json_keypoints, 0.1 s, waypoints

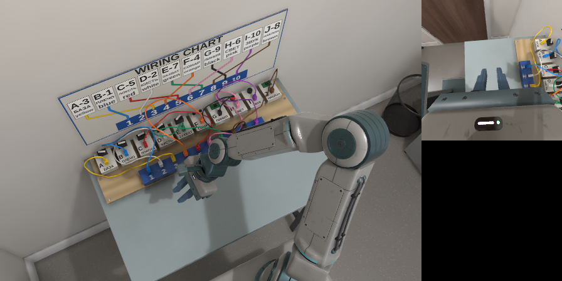R 411 141 227, 4 59 -81, 100 0 4, 22. Base. Camera 41 237 1358, 39 -20 -90, -44 -90 1
{"arm": {"points": [406.6, 69.8, 324.0, 390.2, 140.9, 226.4, 431.9, 140.7, 228.2]}, "base": [0.0, 0.0, 0.000]}

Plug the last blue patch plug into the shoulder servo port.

{"arm": {"points": [365.5, 64.2, 328.1, 347.3, 134.9, 230.6, 389.1, 135.1, 232.0]}}
